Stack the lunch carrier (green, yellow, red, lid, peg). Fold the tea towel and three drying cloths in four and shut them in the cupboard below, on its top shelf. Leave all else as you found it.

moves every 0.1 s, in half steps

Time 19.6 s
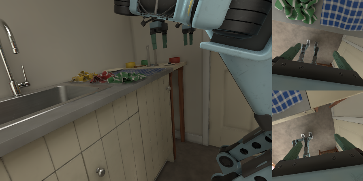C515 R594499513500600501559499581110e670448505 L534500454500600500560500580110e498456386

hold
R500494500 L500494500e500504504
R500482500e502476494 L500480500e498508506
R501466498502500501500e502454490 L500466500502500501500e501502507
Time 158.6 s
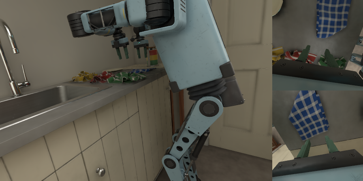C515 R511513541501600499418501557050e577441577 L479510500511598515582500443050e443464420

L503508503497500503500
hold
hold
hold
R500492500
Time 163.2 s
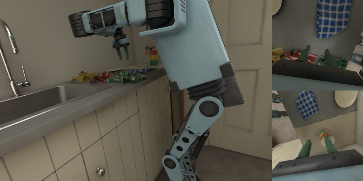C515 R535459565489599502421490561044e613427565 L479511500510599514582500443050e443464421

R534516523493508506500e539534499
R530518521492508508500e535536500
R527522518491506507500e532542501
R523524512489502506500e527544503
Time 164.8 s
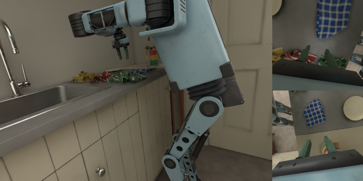C515 R534480563475592471413492550044e618463573 L479511500510599514582500443050e443464421

R464510472499480502500e459514519
R467508471500480500500e458508517
R469506471504480502500e461502514
R471504470504480500500e460498513
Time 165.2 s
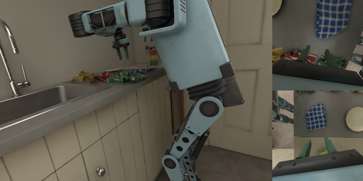C515 R527482557479593468407491535044e608465576 L479511500510599514582500443050e443464421

R472502473504482500500e456494512
R472500473507482499500e459488511
R474498474510482498500e461482510
R478496475510482498500e462482508
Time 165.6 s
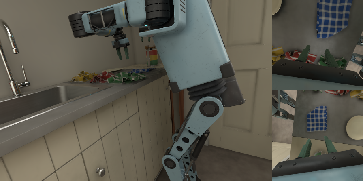C515 R521481551485595472403491522044e599462579 L479511500510599514582500443050e443465421

R481498479510484498500e465478505
R484498480510486498500e471476503
R486496483510486496500e473470502
R487496486512486497500e471472501
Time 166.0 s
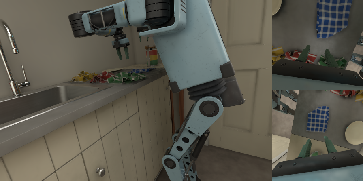C515 R518481547490597477401492511044e592457579 L479511500510599514582500443050e443464421

R489494489512488497500e477468499
R491496490512490497500e477468497
R493494491512492497500e479474498
R496496494510492496500e482474497
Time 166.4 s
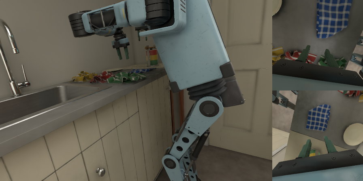C515 R516480544495599487400495502044e587451579 L479511500510599514582500443050e443464421

R497496497510492496500e484474497
R497494497510494496500e486474496
R497496497510496496500e489474495 Le502498501
R498494499510496498500
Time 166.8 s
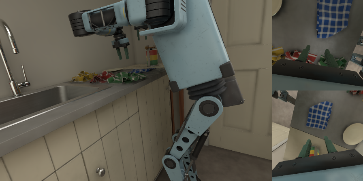C515 R515478544498600494400498497044e584445578 L479511500510599514582500443050e444464421

R500498500508496497500e492482494
R499496502505498498500
R500496500505498498500e500482496
R500496500504498500500
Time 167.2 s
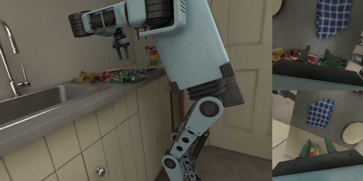C515 R515478544500600499400499495044e583441577 L479510500510599514582500443050e443464421

R500498500
R500500500501500498500
hold
hold
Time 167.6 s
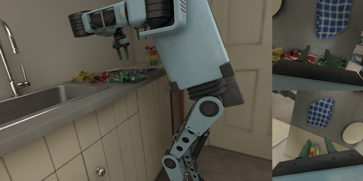C515 R515478544500600500400500495044e582440577 L479511500510599514582500443050e443464421

R500500500
B495497497
B484491491
B470484483
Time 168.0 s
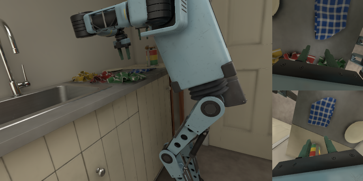C515 R518478544501600500400501496044e587440576 L481511501510598514582499442050e446464423

B461480478
R512498498501500503500 B460479477
B467483482
B481490490
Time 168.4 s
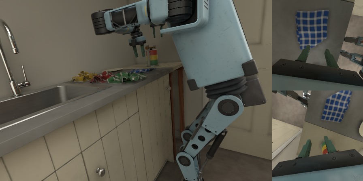C515 R548477546499600500400499503044e615440573 L508510505510599513577500437050e464464429

R488502502 L489504500
hold
hold
hold
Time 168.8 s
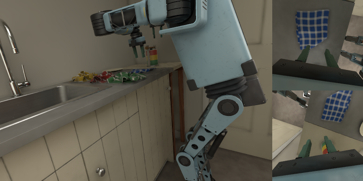C515 R546478546500600500400500503044e617440573 L506511505511599513577500437050e465464429

hold
hold
hold
hold
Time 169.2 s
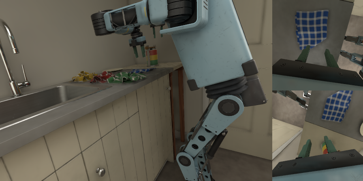C515 R547478546500600500400500503044e617440573 L507511505511599513577500437050e465464429

hold
hold
R496502500500498500500 L500500500500498500500
R488504502500494500500 L500500500500494500500
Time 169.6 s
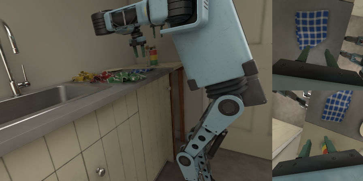C515 R546478546500600500400500502044e616440573 L507511505511599513578500438050e465464429

R479510504498488499500 L500502500500486500500
R467516506498482499500 L502502501500478500500
R458520506498478499500 L501504503500472500500
R454522506496474498500 L501504503500470500500
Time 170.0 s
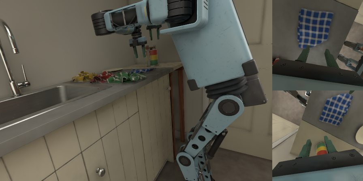C515 R539481547501600498401501487044e610441573 L507511505508599515588500452050e465464429

R451522507496474500500 L502502501500470500500
R453522508497474501500 L504502502500470500500
R454522506498474499500e458502497 L504502502500468500500
R454524506498474499500e457500495 L502504501500468500500
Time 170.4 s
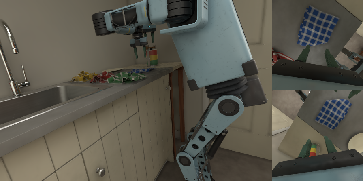C515 R528486548503600496405501467044e601442573 L508512505504599516597500475050e466464430

R451522507497474501500 L502504501502470501500
R451522507496474500500 L502502501502470501500
R454522506496474498500 L502504501500470500500
R454522506498474499500 L502504501500468500500e504494506
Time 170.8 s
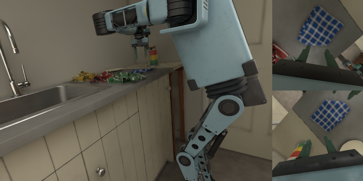C515 R518491550505600494414501449044e591444572 L508513506500598517600500498050e466464431

R454522506497476501500 L504504502500468500500
R457524503498476499500 L507504505501470498500
R466526498498476499500 L511508511501470498500
R471528492498476499500 L513508514500470500500
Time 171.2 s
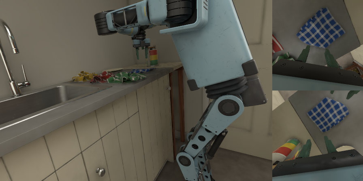C515 R509497550506600493425500434044e581447569 L510514507497598517598500521050e468464433

R476528490499478497500 L518510519500470500500
R477530488497478497500 L519512521500470500500
R477530488497478497500e471510487 L519512521500470500500
R477530488499478497500e469510487 L521510522500470500500
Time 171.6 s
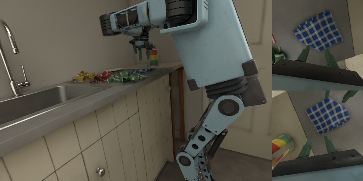C515 R504503547510599493437501422044e574450567 L514516512493599516590500543050e472465440

R478530486498478499500e471512487 L521510522500470500500
R479532487496478498500 L519512521500470500500
R477528488497478497500 L519510521502470501500
R478530486499480497500 L520514519500470500500
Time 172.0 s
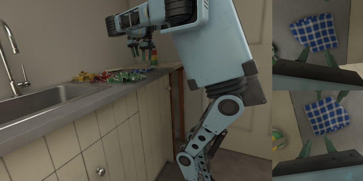C515 R499510544514599493451500413044e568453564 L519519516489598514578500563050e477466446

R479532487499480497500 L519514521500470500500e527500529
R484532487498482499500 L517514522500470500497
R493536486498488499500 L514516523500470500500
R499536487500494500500 L511522524502470501500
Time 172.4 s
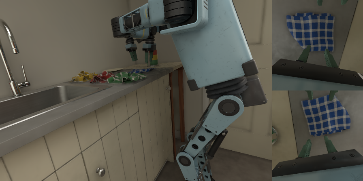C515 R496517542516599493461500408044e563458561 L522522521486599510561500579047e483467452

R506540485e498514499 L509526525502472501500
R509542484e502510501 L509526525500472500500
R510538487e503514503 L508524523500474500500
R509536489e503518503 L505522519500478500500
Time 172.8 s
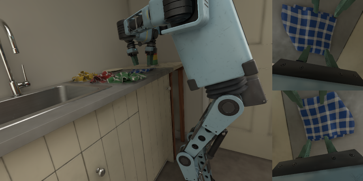C515 R498526538516599494462500408044e563461561 L524528526484599507544500590047e490470457

R505522493 L503514514502484501497
R502510494 L503506508502492501500
L501504503
hold
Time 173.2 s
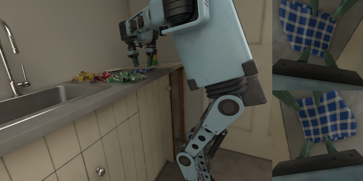C515 R498528538516599494461500408044e563463562 L524529528484598507539500592044e492471459

L500500500
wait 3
R500502500 L500502500
R500506500 L503506499
R503512497 L505512498
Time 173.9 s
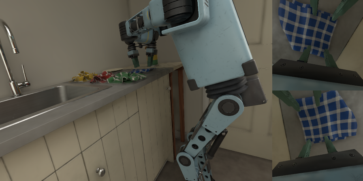C515 R499529538516599494461500408044e563463562 L525530528484598507539500592044e492471459

R508518497 L505516498
R507520499 L505518498
R505518498 L507518499
R505512498 L505514498
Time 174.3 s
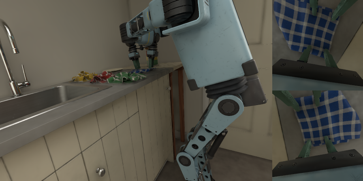C515 R500533537516599494461500408044e564465562 L526534528484598507539500592044e493474459

R503508499 L503508499
hold
hold
hold
R503502499 L498502499
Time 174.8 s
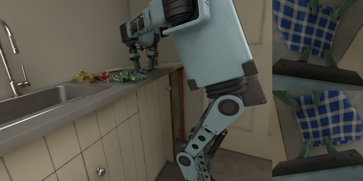C515 R500534537516599494461500408044e564465562 L526535527484598507539500592044e493474459

L498504499
R500504500 L500506500
R500504500 L500506500
R500504500 L499508502
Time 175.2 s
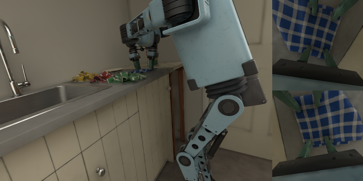C515 R500534537516599494461500408044e564466562 L526536527484598507539500592044e493475459

R500504500 L497508501
R500504500 L498506499
R502504501 L498506499
R502506501500500500493 L499506502500498500492
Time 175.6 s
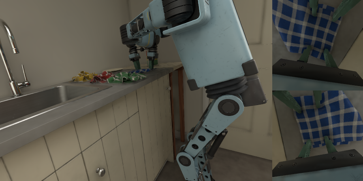C515 R501535537516599493461500408044e564466562 L526537527484598507539500592044e493476459

L499506502
hold
R499506502
R500506500500500500494 L499508502500500500496
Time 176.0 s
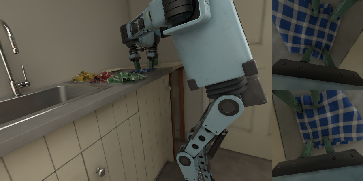C515 R501535537515599493461500408038e564466562 L526537527483598507538500593037e493476459

hold
R501506503 L500506500
hold
R501506503501500498495 L499506502501500498493
hold
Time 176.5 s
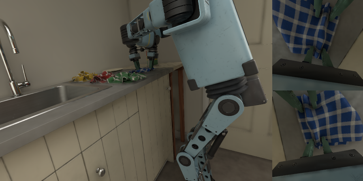C515 R501535536515599493461500408027e564466562 L526537527484598507538500592026e493476459

hold
hold
R502506501500500500493 L499508502500500500494
hold
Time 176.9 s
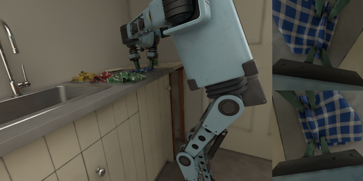C515 R501535536515599493461500408021e564466562 L526537527484598506538500592021e493476459

L500506500
hold
R501506503501500498494 L499506502500500500494
hold
hold
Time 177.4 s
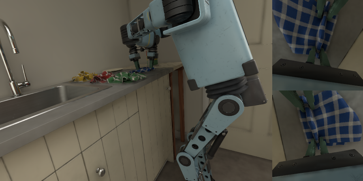C515 R501535536516599493461500408015e564466562 L526537527484598506538500592015e494476459

hold
R501508503500500500495 L500508500500500500494
hold
R501506503
hold
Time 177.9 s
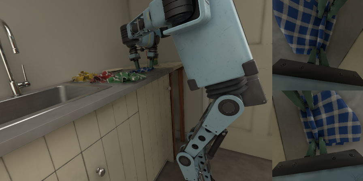C515 R501535536515599493461500408012e564466562 L526537527483598506538500592011e494476459

R499508502501500498494 L499506502501500498496
R501508503501500498494
R502506501
hold
hold
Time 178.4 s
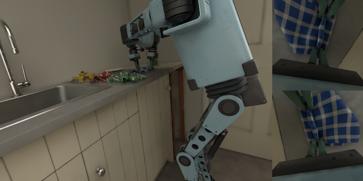C515 R501535537516599493461500408008e564466562 L526537527484598507538500592008e493476459

hold
hold
hold
hold
R499508502
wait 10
R502506501
hold
hold
hold
R499508502
hold
hold
hold
hold
L500508500
hold
hold
hold
hold
hold
hold
hold
hold
hold
L499506502
hold
hold
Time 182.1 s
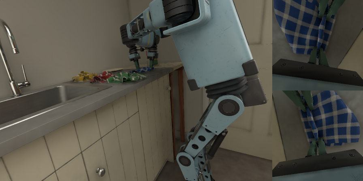C515 R501535536516598493461500408008e564467562 L526537527484598507538500592008e493476459

R502506501 L500508500
hold
hold
hold
R499508502
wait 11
R500504500 L500504500
R500502500 L498500499
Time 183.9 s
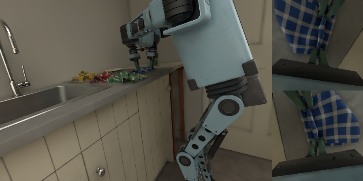C515 R501535536516598493461500408007e564467562 L526537527484598507538500592008e493476459

R498492499 L499490497
R496482498 L500480496
R493474495 L497470492
R491468492 L496466490
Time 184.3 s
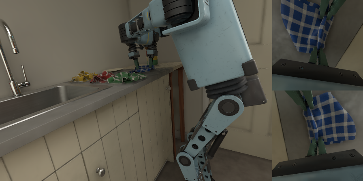C515 R500531536516598493461500408007e564465562 L525532526484598507538500592007e492474458

R485462485 L492460483
R481458479 L485456478
R478454475 L482454475
R476452475 L481452472
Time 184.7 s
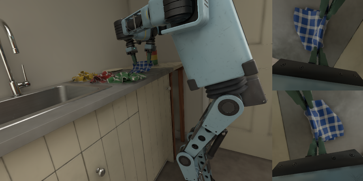C515 R497522532516598493461500408007e560461560 L522523522484598507538500592007e487470455

R475452472e476472479 L479452472
R474450474e476470479 L480452470e473468477
R474452474e477474477 L480452470
R475452472 L480450470
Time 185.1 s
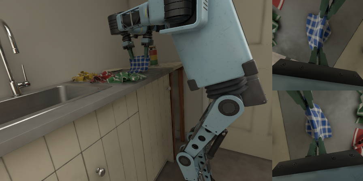C515 R491510525517598493462500408007e555456555 L516511515484598507538500593007e481463450

R474450474 L481450472
R475450472 L481450472
R475450472 L481452472e481454472
R474452474 L480452470e482446471
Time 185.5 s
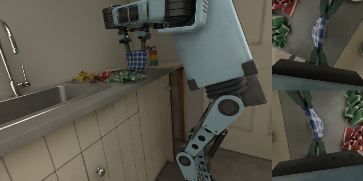C515 R486499519517598493462500408007e550451549 L511501510484598507538500593007e476456444

R476454475 L481454472e485460474
R479462478 L486462477e487478479
R484472487 L492472483e492478483
R490486493 L498484490e498480490
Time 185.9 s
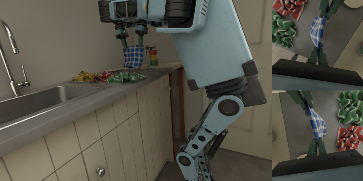C515 R483492514517598493462500408007e546447543 L508493505484598507538500593007e473449439

L502494496e500488496
hold
hold
hold
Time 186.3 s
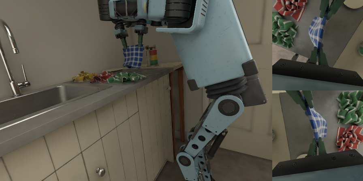C515 R483492514517598493462500408007e546446543 L508493505484598507538500593007e473448438

hold
R497500501 L504500500
hold
hold
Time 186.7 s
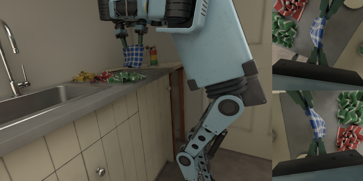C515 R483492514517598493462500408007e546446543 L508493505484598507538500593007e473448438

hold
hold
hold
hold
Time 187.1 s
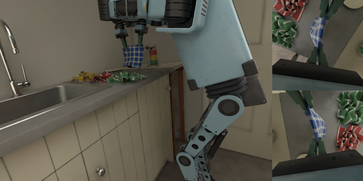C515 R483492514517598493462500408007e546446543 L508493505484598507538500593007e473448438

hold
R498502504501504503500 L503502499500504500500
R499502506501508503500 L503502499500508500500
R501502513499514502500 L499502497498516499500
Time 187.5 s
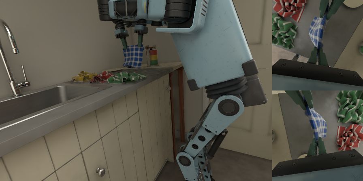C515 R483492515516598493458500409007e547446543 L508493505484598507542500591007e473448438

R503502519499522502500 L494504498499526497500
R506504522499530502500 L493504497501532498500
R508506523499534502500e521494522 L491504496500534500500
R509506524500534500500e523496523 L491506496500534500500
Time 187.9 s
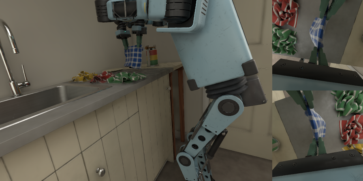C515 R485493520513599489439499421007e550446547 L506494504486598511562500579007e470450435

R509502524502534501500e521500522 L490506498498532499500
R508508521500534500500e521504522 L489506500498532499500
R508502521499534502500 L488500502500534500500
R512506518500532500500 L487506499500534500500
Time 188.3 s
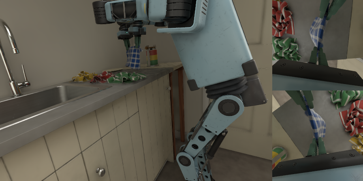C515 R487494524509599486421499439007e555446552 L503495504490599514580500561006e468452432

R512504518500532500500 L487504499500534500500
R512504518500534500500 L487504501500534500500
R513504516500534500500 L486504503500532500500
R511504515500534500500 L487504505500532500500
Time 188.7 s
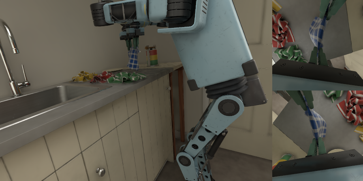C515 R489495528505599484408499461007e560447557 L500496504494599516592500539006e466454430

R513504514498532499500e523494517 L487504505500534500500e495502491
R514504513498532499500 L485504504500534500500
R513504514500534500500 L482504506500532500500
R512504512500534500500 L484506506500532500500
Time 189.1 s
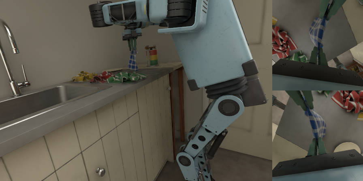C515 R492496531501598483401499485007e565446560 L497497506498599517599500514006e465456428

R512504512500532500500 L485504509500534500500
R513504510500532500500 L485504509500534500500
R514504508500534500500 L485504511500534500500
R514504508500534500500e528490512 L485504511500534500500
